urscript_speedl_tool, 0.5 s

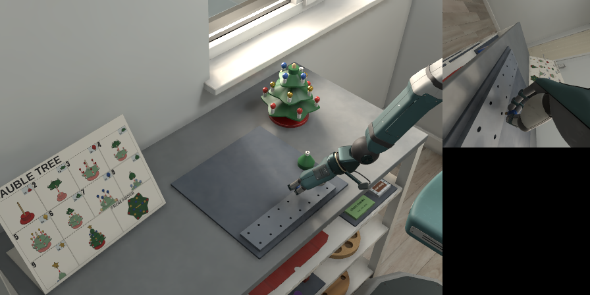R 229 1142 1040, -29 86 43, -89 -8 -46, 8, tips 14 35 124, 23 56 125, 6 61 126. Camera 1195, 0 68 73, 100 0 0

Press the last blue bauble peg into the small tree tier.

speedl(in_tool([0.003, -0.002, 0.000, 0.07, 0.00, -0.10]), a=5)
rq_move(255)
set_thumb([0.000, 0.000, 0.000])
set_index([0.000, 0.000, 0.000])
set_middle([0.000, 0.000, 0.000])
